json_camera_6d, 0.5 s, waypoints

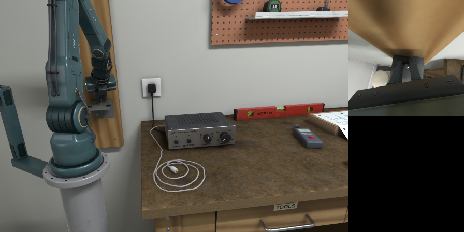R -311 -77 1037, -24 53 81, 91 -16 38, 19. Camera 1271, -3 -94 -34
{"arm": {"position": [-0.311, -0.077, 1.037], "rotation": [-0.331, -0.832, 0.444, 0.912, -0.161, 0.378], "gripper": 0.019}}

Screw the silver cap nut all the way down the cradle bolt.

{"arm": {"position": [-0.312, -0.077, 1.036], "rotation": [-0.643, -0.738, 0.206, 0.578, -0.290, 0.763], "gripper": 0.019}}
